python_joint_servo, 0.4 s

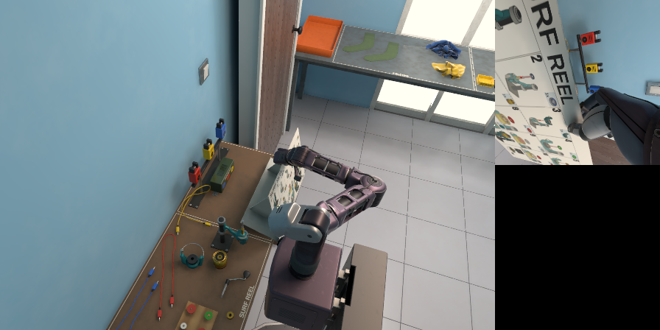R joints 106 132 -107 120 49 -55 -17, 218 -587 272, -12 -61 -78, 99 -1 -14, 0, tips 13 32 104, 20 43 106, 5 43 105, -8 36 47, -18 35 43. Torso joints 783. Base. Camera 64 420 1373, 20 -64 -74, -95 -32 2
arm.servo_j([1.856, 2.303, -1.869, 2.089, 0.862, -0.964, -0.290])
arm.gripper.move(0.000)
arm.move_thumb(0.013, 0.032, 0.104)
arm.move_index(0.020, 0.043, 0.106)
arm.move_middle(0.005, 0.043, 0.105)
arm.move_ring(-0.008, 0.036, 0.047)
arm.move_little(-0.018, 0.035, 0.043)
torso.move(0.783)
base.move(0.000, 0.000, 0.000)

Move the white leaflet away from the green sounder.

arm.servo_j([1.844, 2.194, -1.896, 2.056, 0.834, -1.037, -0.234])
arm.move_thumb(0.015, 0.047, 0.099)
arm.move_index(0.018, 0.034, 0.102)
arm.move_middle(0.005, 0.036, 0.101)
arm.move_ring(-0.008, 0.035, 0.048)
arm.move_little(-0.018, 0.035, 0.042)
